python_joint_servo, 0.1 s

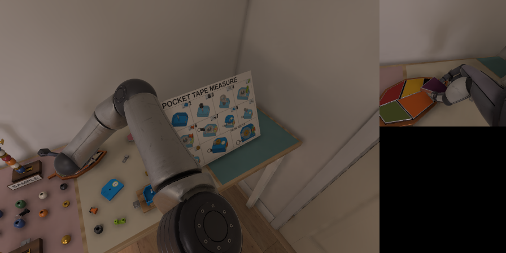R joints 115 53 27 94 51 64 -10, 540 -410 69, 51 -8 -85, -15 -99 0, 17, tips 13 20 104, 13 60 105, 6 38 52, -8 36 47. Torso joints 779. Base. Head -79 46. Camera 67 -81 654, 14 -68 -72, -98 -20 0
arm.servo_j([2.004, 0.919, 0.471, 1.649, 0.888, 1.110, -0.181])
arm.gripper.move(0.017)
arm.move_thumb(0.013, 0.020, 0.104)
arm.move_index(0.013, 0.060, 0.105)
arm.move_middle(0.006, 0.038, 0.052)
arm.move_ring(-0.008, 0.036, 0.047)
torso.move(0.779)
base.move(0.000, 0.000, 0.000)
head.move(-1.371, 0.798)

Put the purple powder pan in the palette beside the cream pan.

arm.servo_j([2.035, 1.013, 0.435, 1.646, 0.749, 0.938, -0.321])
arm.gripper.move(0.002)
arm.move_thumb(0.013, 0.028, 0.103)
arm.move_index(0.014, 0.051, 0.104)
